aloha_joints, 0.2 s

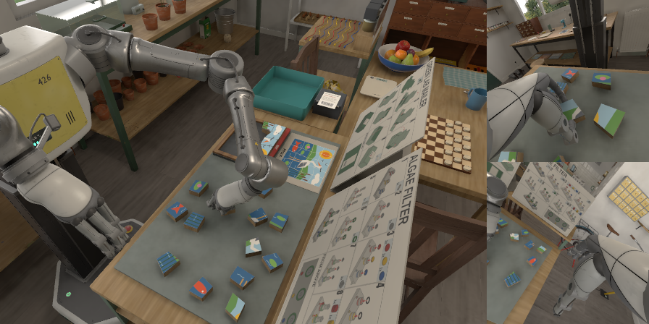R joints 73 66 -38 130 -107 101 -108, 487 -178 342, 0 0 -100, 100 0 0, 104, tips 9 -10 133, 25 112 135, 7 113 135, -11 113 131. L joints 72 42 -80 82 122 -85 -82, 559 167 51, -20 20 -96, 70 71 0, 24, tips 15 -21 122, 17 -77 123, 7 -47 70, -11 -45 62. Torso joints 774. Base. Camera 874 -339 835, -32 63 -70, 89 46 1
[1.253, 0.737, -1.401, 1.429, 2.134, -1.490, -1.431, 0.23, 0.015, -0.021, 0.122, 0.017, -0.077, 0.123, 0.007, -0.047, 0.070, -0.011, -0.045, 0.062, 1.270, 1.153, -0.665, 2.262, -1.875, 1.767, -1.883, 1.00, 0.009, -0.010, 0.133, 0.025, 0.112, 0.135, 0.007, 0.113, 0.135, -0.011, 0.113, 0.131, 0.774, 0.000, 0.000, 0.000]

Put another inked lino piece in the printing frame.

[1.273, 0.796, -1.403, 1.474, 2.172, -1.466, -1.387, 0.09, 0.016, -0.034, 0.120, 0.019, -0.065, 0.120, 0.007, -0.048, 0.068, -0.011, -0.045, 0.061, 1.272, 1.153, -0.665, 2.260, -1.874, 1.768, -1.883, 1.00, 0.009, -0.010, 0.133, 0.025, 0.112, 0.135, 0.007, 0.113, 0.135, -0.011, 0.113, 0.131, 0.772, 0.000, 0.000, 0.000]
